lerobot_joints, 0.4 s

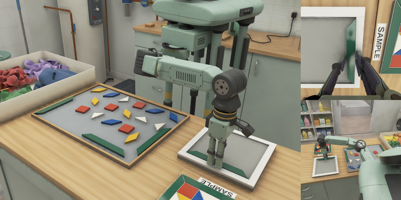R joints -18 110 -91 70 -70 96 -11, 580 493 42, 0 0 -100, 99 17 0, 29. Torso joints 574. Base. Camera 1187 822 576, -62 -64 -46, -72 69 1
{"j1.pos": -17.8, "j2.pos": 110.5, "j3.pos": -91.0, "j4.pos": 69.8, "j5.pos": -70.5, "j6.pos": 95.9, "j7.pos": -11.2, "grip.pos": 24, "t1.pos": 574.5, "forward.pos": 0.0, "left.pos": 0.0, "turn_left.pos": 0.0}

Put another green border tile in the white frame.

{"j1.pos": -16.7, "j2.pos": 111.6, "j3.pos": -90.1, "j4.pos": 69.5, "j5.pos": -69.7, "j6.pos": 97.2, "j7.pos": -12.2, "grip.pos": 24, "t1.pos": 574.5, "forward.pos": 0.0, "left.pos": 0.0, "turn_left.pos": 0.0}
